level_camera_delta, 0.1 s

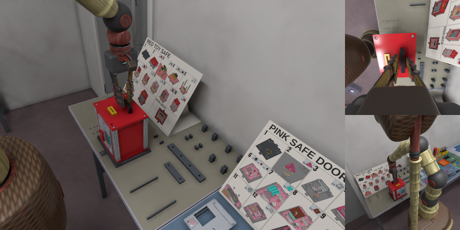R -136 491 674, 1 100 0, 82 -1 58, 24. Base. Camera 1514, 4 63 77, 100 -7 0

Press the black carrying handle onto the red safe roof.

R500501500500500500506 B500500500
